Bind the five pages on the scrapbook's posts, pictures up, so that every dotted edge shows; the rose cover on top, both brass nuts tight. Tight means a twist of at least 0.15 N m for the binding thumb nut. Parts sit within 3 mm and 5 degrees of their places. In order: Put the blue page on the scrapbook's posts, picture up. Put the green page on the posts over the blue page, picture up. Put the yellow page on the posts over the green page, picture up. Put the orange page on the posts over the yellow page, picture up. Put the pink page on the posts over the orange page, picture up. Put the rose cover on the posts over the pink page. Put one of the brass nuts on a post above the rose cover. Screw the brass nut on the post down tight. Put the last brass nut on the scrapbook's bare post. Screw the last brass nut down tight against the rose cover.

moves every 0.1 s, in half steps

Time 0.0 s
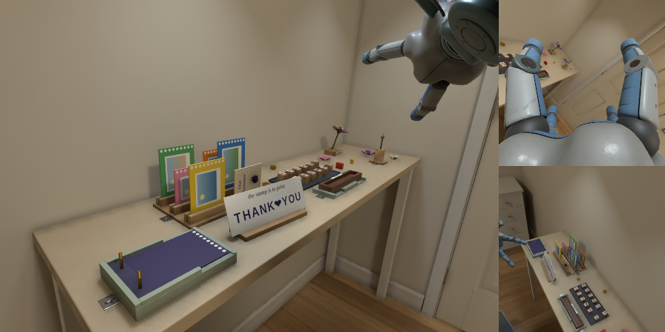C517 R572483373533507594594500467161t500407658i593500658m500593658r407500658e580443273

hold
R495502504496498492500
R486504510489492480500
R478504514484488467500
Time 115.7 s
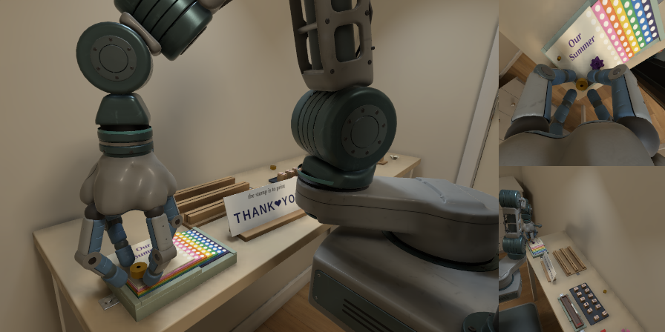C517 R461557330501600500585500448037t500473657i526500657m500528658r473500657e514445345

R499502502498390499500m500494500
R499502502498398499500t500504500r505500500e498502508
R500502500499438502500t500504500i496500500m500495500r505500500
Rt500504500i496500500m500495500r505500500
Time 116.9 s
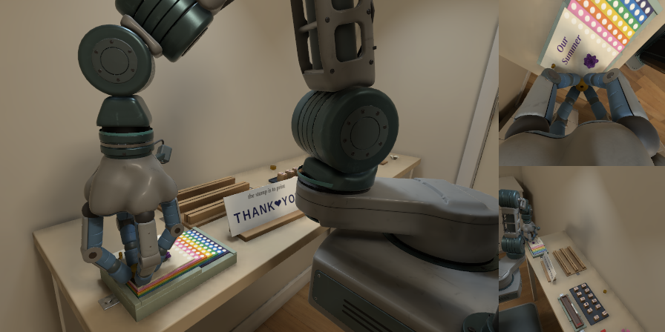C517 R461557330500600500551500414016t500483657i518500657m500518658r482500658e514445344

R500500500500612500500t500511494m500480489r519500490
R500500500500612500500e502498476
R499500502500612500500
R500498500500614500500
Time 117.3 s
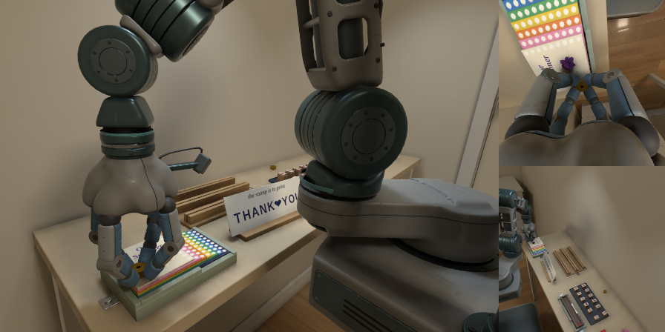C517 R461557330499600499471499404016t500483657i517500657m500517658r483500658e515445340

R499498502500614500500
R500500500501612498500
R500500500501612498500
R499500502500612500500
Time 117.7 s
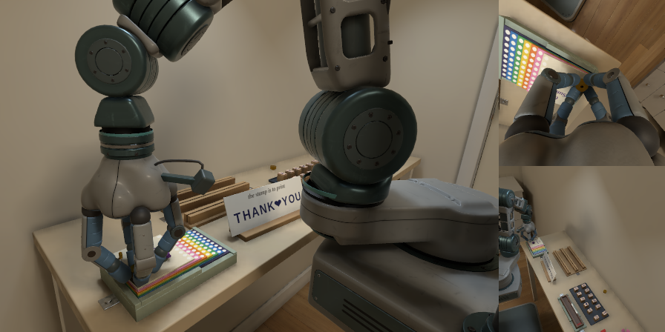C517 R461557330500600500409500458016t500483657i518500657m500517658r483500657e515445336

R499498502500612500500
R500500500500612500500
R500500500500612500500
R500500500500612500500
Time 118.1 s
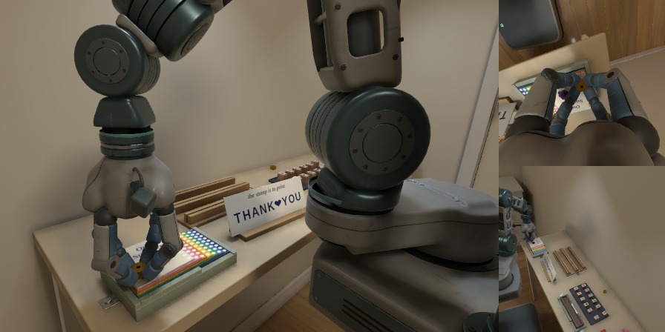C517 R461557330500600500408499538016t500483657i517500657m500517658r483500658e516445332

R499500502500612500500
R499500502500612500500
R499498502500614500500e500502477
R499500502500614500500
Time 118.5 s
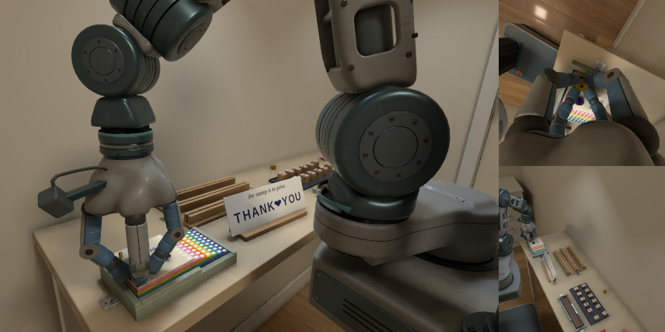C517 R461557330500600500467500594016t500483657i517500657m500517658r483500658e516445328

R500500500500612500500
R500500500500612500500
R499498502500612500500
R499498502500612500500
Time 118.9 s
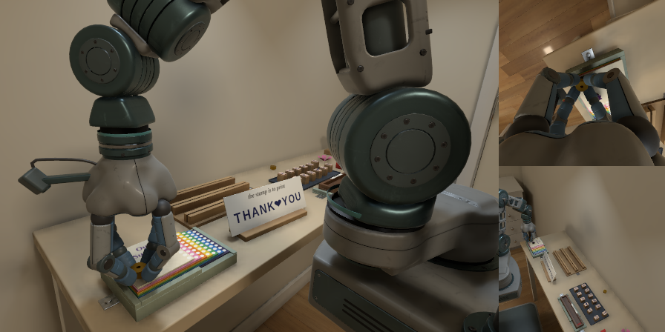C517 R461557330501600500547500588016t500483657i517500657m500517658r483500658e515446325

R500500500499612502500
R500500500502612501500
R499498502502612501500
R499500502500606500500
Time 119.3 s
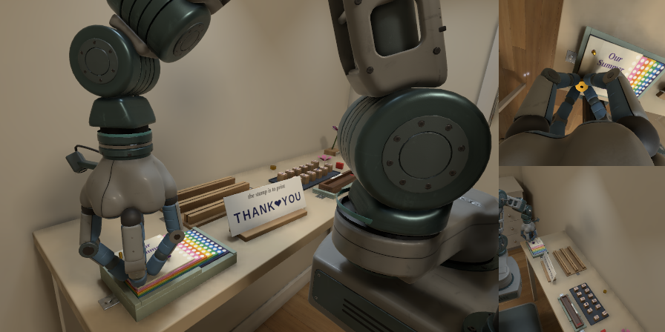C517 R461557330501600500597499525016t500483657i517500657m500517658r483500658e516446323

R499498502499568502500
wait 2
R500500500
Rt500508496i488500493m500485492r514500493
R500500500500498500500t500503499i496500498m500495498r505500498
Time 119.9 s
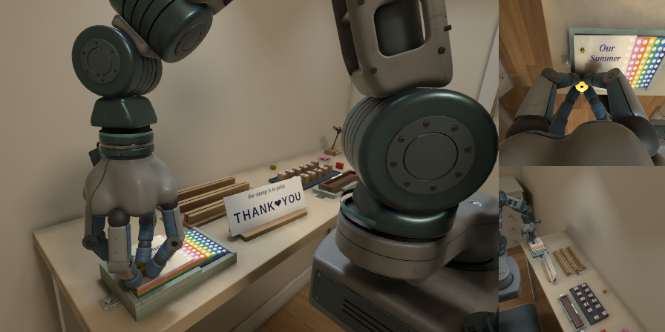C517 R461557330500600500600500505016t500483657i517500657m500517658r483500658e516446322

R499498502500496500500t500499500i501500500m500501500r499500500
R499498502500494500500t500497500i503500500m500503500r497500500
R500500500500488500500t500495500i505500500m500505500r495500500
R500500500500452500500t500490500i509500500m500510499r491500499
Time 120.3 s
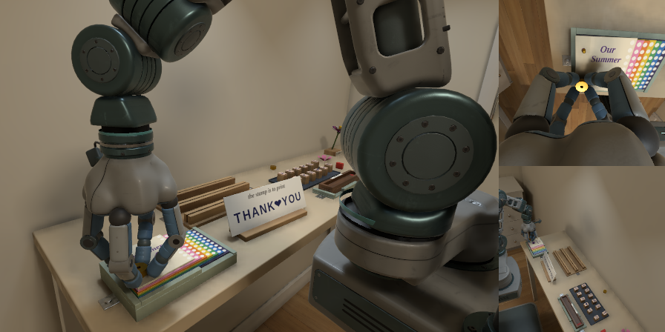C517 R461557331500600500599500510022t500479657i520500657m500521658r479500658e516446322

R500498500500414500500t500493500i507500500m500508499
R500496500500394500500i505500501m500505500r495500500
R502498501500388500500m500501500
R502498501500388500500t500500501e503498505
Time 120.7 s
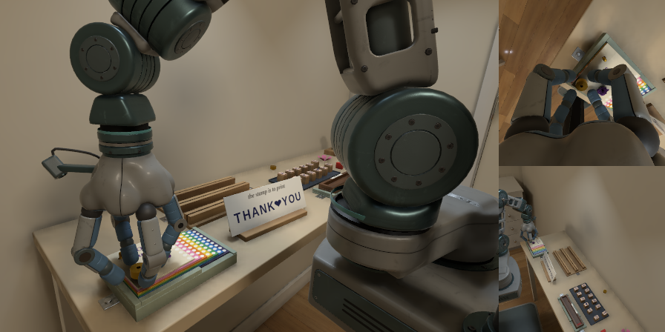C517 R461557330501600500568500573036t500473657i527500657m500528658r472500658e516446324

R499498502500388500500
R499498502500388500500r501500500
R500500500500388500500
R500500500500388500500
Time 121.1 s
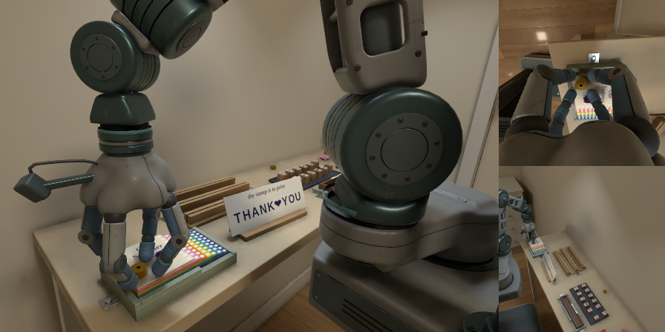C517 R461556331500600501492499600036t500472658i528500658m500527657r472500658e516445326

R500500500500388500500
R502500501498388499500
R502500501498388499500
R500500500500388500500
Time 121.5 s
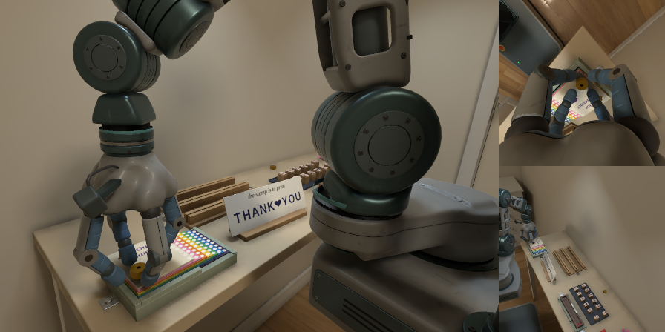C517 R461557330500600500421500561036t500472658i528500658m500527658r474500657e516445330

R499500502500388500500r499500500
R500500500500388500500
R500500500500390500500r498500500
R500500500500390500500r499500500e499500512
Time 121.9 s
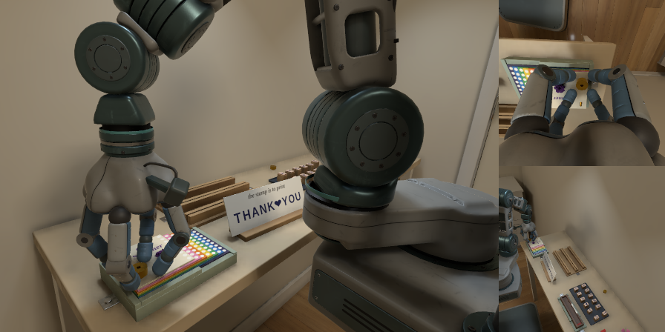C517 R461557330500600500401500483036t500472658i528500658m500527658r473500657e516445334

R499500502500388500500
R500498500500388500500
R500498500500388500500
R500500500500388500500
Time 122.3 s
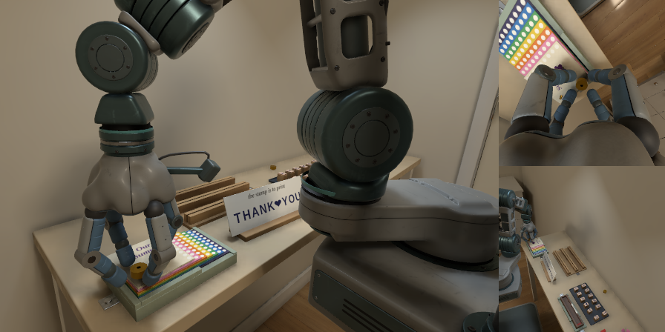C517 R461556330500600500446500416035t500473658i528500658m500527658r472500657e516445338

R499500502500388500500t500499500
R499500502500388500500
R502500501500388500500
R502500499500388500500
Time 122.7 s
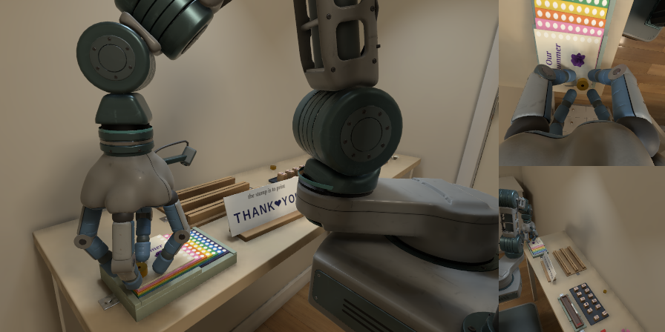C517 R461556331500600500526500404036t500472658i528500658m500527658r472500657e515445343

R500502500500388500500
R500502500500388500500
R500502500500390500500t500505500i494500500m500495500r505500500e497502510
R499502502500390500500
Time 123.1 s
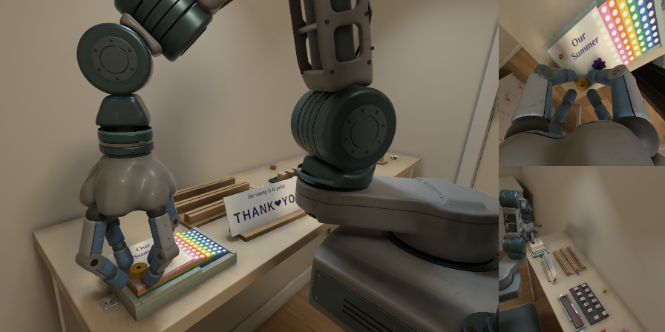C517 R461557330500600500589500454035t500473658i526500657m500527658r473500657e514445346

R499502502500396500500t500505500i495500500m500495500r505500500
R499502502500436500500t500506500i495500500m500495500r505500500
Rt500505500i495500500m500495500r505500500
R501500498498500499500t500506500i495500500m500495500r505500500
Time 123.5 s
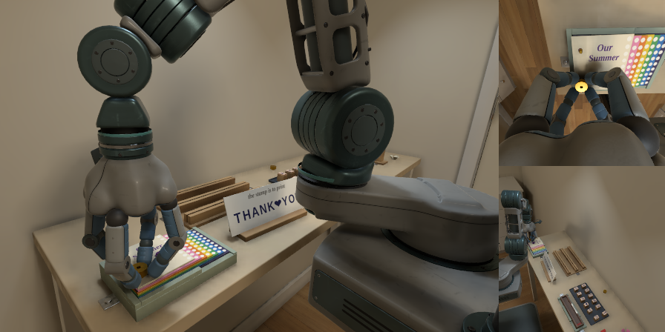C517 R461557331501600500600499501021t500481658i520500658m500520658r479500658e513446347

R500498500498512501500t500506500i495500500m500495500r505500500
R500498500499550502500t500502499i498500499m500498499r502500499
R502500501500588500500t500505496i492500495m500491495r509500495
R500502500501606498500t500510494i485500492m500484491r516500492
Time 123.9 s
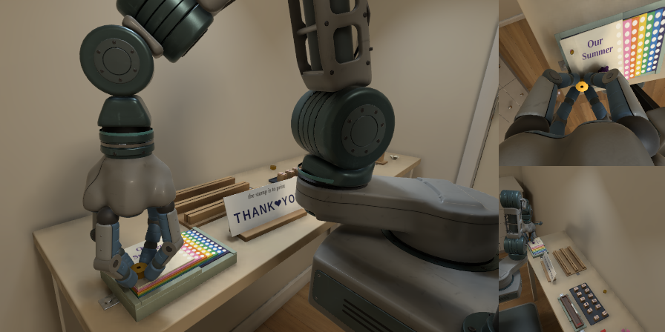C517 R461557331500600500597500477019t500482658i518500658m500519658r480500658e514445347

R500500500500612500500t500513493i481500490m500481490r519500490
R500498500500612500500t500512494e504496476
R500498500500612500500
R500500500500612500500i483500491r517500491
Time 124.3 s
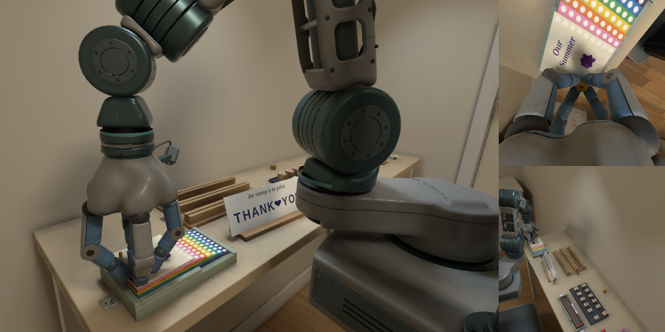C517 R461557330500600499540499408016t500483657i517500657m500518657r482500657e514445342

R500500500500612500500
R500498500501612498500
R499498502501612498500
R499498502500612500500
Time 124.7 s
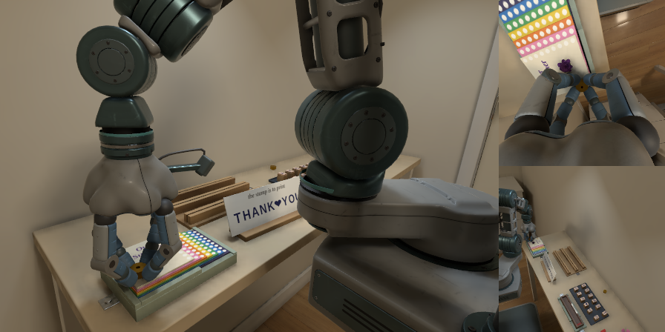C517 R461557330500600499459500409016t500483657i517500657m500518657r482500657e515445339

R499500502502612501500
R499500502500612500500
R499500502500614500500
R499498502500614500500
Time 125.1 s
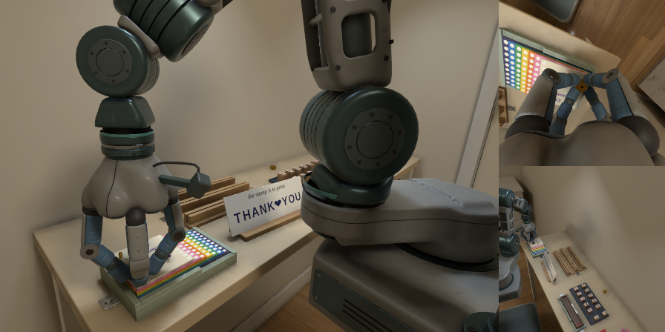C517 R461557330500600500405500469016t500483657i517500657m500518657r482500657e515445335

R499500502500612500500
R499500502500612500500e503502474
R499498502500612500500
R499498502500612500500
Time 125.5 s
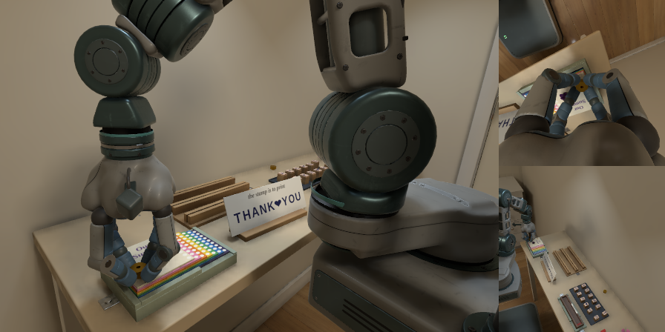C517 R461557330500600500408500540016t500483657i517500657m500518657r482500657e516445330

R499500502500612500500
R499500502500612500500
R499500502500612500500
R499500502500612500500
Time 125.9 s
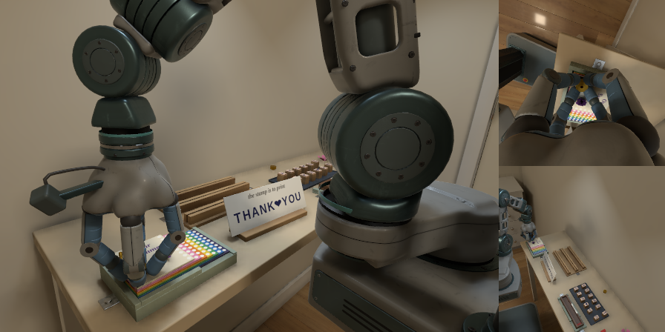C517 R461557330500600500477500597016t500483657i517500657m500518657r482500657e516445327

R501500502500612500500
R501498502500612500500
R501498502500612500500
R500500500501612498500
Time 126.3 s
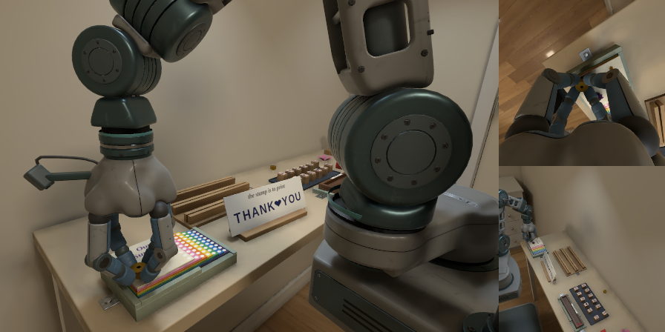C517 R461557330500600500548500588016t500483657i517500657m500518657r482500657e516446325

R500500500501612498500
R502500501500612500500
R502498501502606501500
R500498500500566500500
